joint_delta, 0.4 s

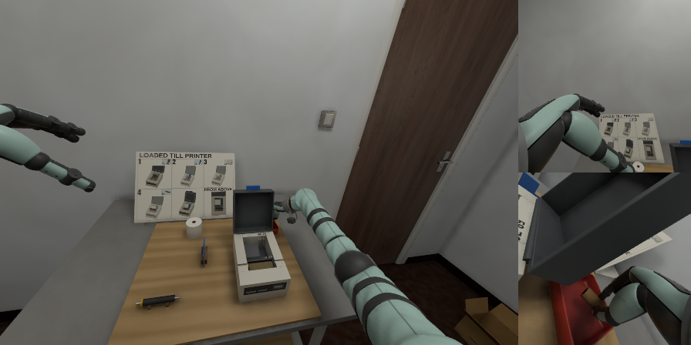R joints 51 49 1 44 95 -69 -31, 665 -477 861, 22 9 -97, 90 37 24, 4, tips 14 28 104, 14 53 105, 5 37 53. L joints 97 55 -38 125 79 -93 133, 476 7 1266, 37 -70 -61, -91 -13 -40, 81, tips 13 10 103, 18 -89 104, 3 -89 105. Torso joints 211. Base. Camera 163 -53 1367, 74 -53 -41, -54 -84 9

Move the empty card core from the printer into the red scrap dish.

R502482505458495526454496t501508498i500492498m500500500 B500500500
